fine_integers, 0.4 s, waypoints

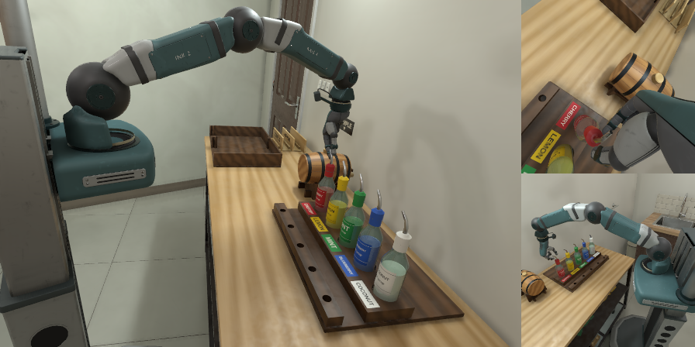R 694 -79 237, -27 -52 -81, 44 69 -58, 11, tips 15 29 124, 15 65 125, 6 44 72. Base. Camera -22 -701 540, 53 75 -39, 83 -55 8
69408,-7908,23741,-7798,-27722,9133,1087,1527,2860,12438,1514,6489,12515,640,4404,7162,0,0,0

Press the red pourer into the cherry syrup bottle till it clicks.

69272,-8156,23250,-16603,-25739,6174,1088,1510,2851,12434,1512,6407,12506,640,4398,7353,-6,0,3
